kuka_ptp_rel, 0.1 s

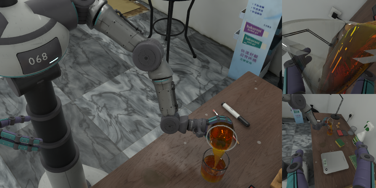R joints 144 72 40 124 -30 -34 19, 315 -129 406, 29 84 -46, 95 -19 25, 83, tips 0 -50 96, 8 49 97, -8 49 97. L joints 66 25 35 50 3 71 -1, 469 367 135, 78 62 -6, 20 -34 -92, 60, tips 0 37 96, 8 -35 98, -8 -34 97. Torso joints 420. Camera 721 -207 864, -53 47 -71, 66 75 0

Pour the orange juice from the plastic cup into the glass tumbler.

L: PTP_REL {A1 0.01, A2 -0.19, A3 -0.19, A4 -0.25, A5 0.24, A6 -0.10, A7 -0.84}
L: GRIP(45.9)
